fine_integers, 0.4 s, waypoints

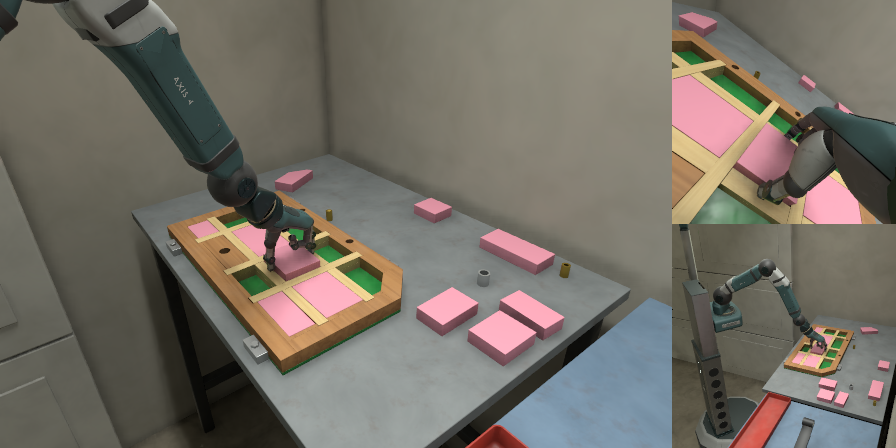R 520 -360 47, 11 10 -99, 62 -78 -1, 50, tips 15 2 124, 15 89 125, 6 44 67. Base. Camera -225 -505 524, 88 7 -48, 5 -100 -5
51997,-35954,4724,-29035,-10142,-2088,4984,1450,184,12386,1478,8940,12525,643,4396,6679,0,0,0

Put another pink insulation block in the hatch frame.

51866,-35874,4568,-29094,-10170,-2135,3469,1453,545,12437,1530,8701,12574,641,4397,6668,1,0,0
